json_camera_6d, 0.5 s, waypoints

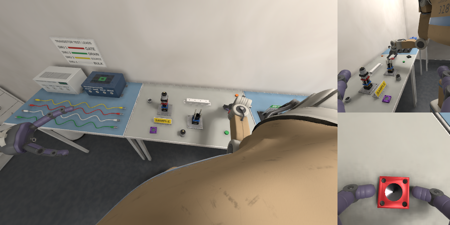R 446 -1 791, 32 19 93, 77 52 -37, 48, tips 0 -33 130, 0 32 131. L -318 51 348, 96 -19 22, 28 85 -46, 126, tips 0 75 146, 0 -74 147. Base. Camera 646, 0 -58 -81
{"right": {"position": [0.446, -0.001, 0.791], "rotation": [0.552, -0.834, -0.017, 0.772, 0.518, -0.369], "gripper": 0.048, "thumb": [0.000, -0.033, 0.130], "index": [0.000, 0.032, 0.131]}, "left": {"position": [-0.318, 0.051, 0.348], "rotation": [0.102, -0.498, -0.861, 0.278, 0.846, -0.456], "gripper": 0.126, "thumb": [0.000, 0.075, 0.146], "index": [0.000, -0.074, 0.147]}, "base": [0.000, 0.000, 0.000]}

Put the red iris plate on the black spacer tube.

{"right": {"position": [0.446, 0.000, 0.793], "rotation": [0.551, -0.834, -0.016, 0.772, 0.518, -0.368], "gripper": 0.049, "thumb": [0.000, -0.033, 0.130], "index": [0.000, 0.033, 0.130]}, "left": {"position": [-0.318, 0.051, 0.348], "rotation": [0.102, -0.498, -0.861, 0.278, 0.845, -0.456], "gripper": 0.126, "thumb": [0.000, 0.075, 0.146], "index": [0.000, -0.074, 0.147]}, "base": [0.000, 0.000, 0.000]}
